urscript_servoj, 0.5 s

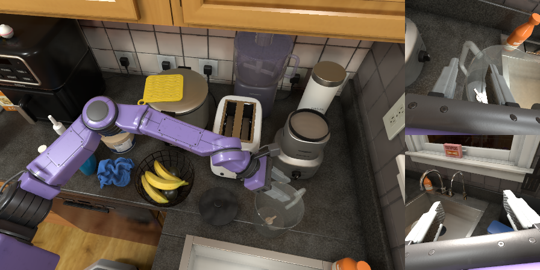R joints 147 96 75 113 93 61 -31, 500 -377 396, 87 44 -20, 48 -86 16, 94. L joints 128 60 45 79 92 34 8, 712 433 153, 80 -7 -59, -4 -100 8, 45. Torso joints 724. Camera 568 117 815, -14 56 -81, 98 19 -4
servoj([2.5608, 1.6821, 1.3075, 1.9687, 1.6198, 1.0579, -0.5329]) # right
rq_move(0) # right
servoj([2.2307, 1.0396, 0.7830, 1.3838, 1.6014, 0.5968, 0.1471]) # left
rq_move(133) # left
set_torso([0.724])

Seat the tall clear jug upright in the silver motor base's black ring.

servoj([2.2312, 1.0382, 0.7833, 1.3835, 1.6014, 0.5980, 0.1479]) # left
rq_move(255) # left
